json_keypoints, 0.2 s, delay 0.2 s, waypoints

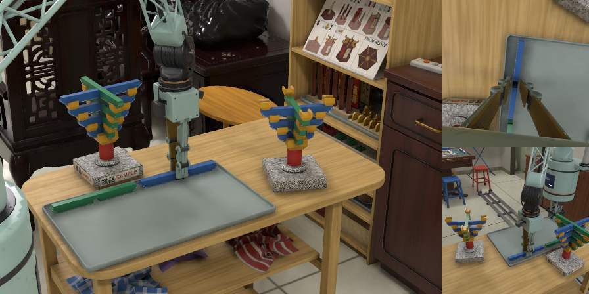R 696 537 42, 0 -1 -100, -2 -100 1, 28. Base. Camera -79 -1015 923, 46 78 -43, 86 -51 -1
{"arm": {"points": [696.1, 537.6, 161.7, 696.4, 560.7, 41.6, 695.6, 513.2, 41.9]}, "base": [0.0, 0.0, 0.000]}

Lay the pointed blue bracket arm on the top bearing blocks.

{"arm": {"points": [695.8, 537.4, 161.7, 696.2, 547.0, 41.7, 695.9, 527.0, 41.8]}, "base": [-0.1, -0.4, 0.000]}
